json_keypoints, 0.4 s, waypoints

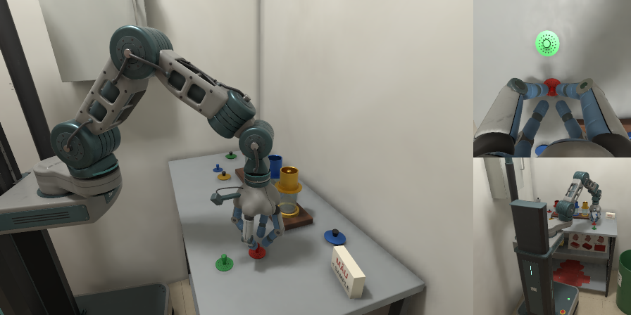R 576 -250 50, 0 0 -100, 59 80 0, 26, tips 0 -22 157, 22 0 157, 0 23 157, -22 0 157. Camera 453 -749 486, 14 91 -39, 99 -17 -3
{"arm": {"points": [576.0, -250.3, 170.3, 562.2, -268.6, 50.3, 589.5, -231.7, 50.3], "thumb": [0.0, -22.4, 156.9], "index": [22.4, 0.0, 157.4], "middle": [0.0, 22.5, 157.0], "ring": [-22.0, 0.0, 157.4]}}

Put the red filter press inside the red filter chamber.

{"arm": {"points": [575.7, -250.2, 154.3, 562.1, -268.8, 34.3, 589.5, -231.6, 34.3], "thumb": [0.0, -22.5, 156.8], "index": [22.7, 0.0, 157.4], "middle": [0.0, 22.8, 156.9], "ring": [-22.3, 0.0, 157.4]}}
